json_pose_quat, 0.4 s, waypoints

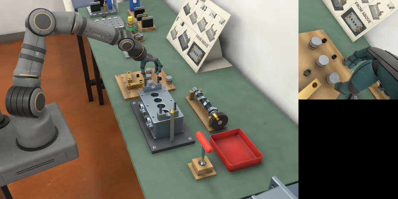R 573 98 73, 0 0 -100, 100 1 0, 44, tips 13 12 104, 20 68 105, 5 68 105. Base. Camera 54 -957 784, 35 73 -59, 89 -46 -4
{"arm": {"position": [0.573, 0.098, 0.073], "rotation": [0.000, 0.703, 0.711, 0.002], "gripper": 0.044, "thumb": [0.013, 0.012, 0.104], "index": [0.020, 0.068, 0.105], "middle": [0.005, 0.068, 0.105]}, "base": [0.000, 0.000, 0.000]}

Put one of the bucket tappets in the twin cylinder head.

{"arm": {"position": [0.572, 0.099, 0.031], "rotation": [0.000, 0.701, 0.713, 0.000], "thumb": [0.013, 0.011, 0.104]}}
